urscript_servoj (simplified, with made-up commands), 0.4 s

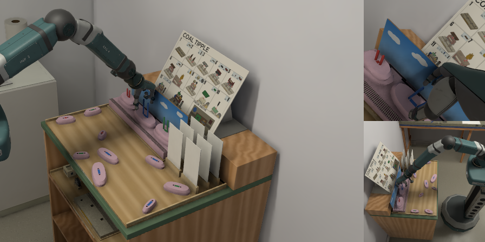R joints -19 61 77 4 6, 720 243 125, 1 7 -100, 97 24 3, 43, tips 14 7 124, 15 83 125, 7 45 63. Torso joints 807. Camera -8 -1338 1161, 42 73 -54, 89 -46 7
servoj([-0.3268, 1.0597, 1.3355, 0.0720, 0.1086])
rq_move(142)
set_thumb([0.014, 0.007, 0.124])
set_index([0.015, 0.083, 0.125])
set_middle([0.007, 0.045, 0.063])
set_torso([0.807])

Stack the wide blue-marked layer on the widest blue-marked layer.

servoj([-0.2932, 0.8500, 1.6440, -0.0257, 0.0878])
rq_move(133)
set_thumb([0.015, 0.005, 0.124])
set_index([0.015, 0.088, 0.125])
set_middle([0.007, 0.043, 0.073])
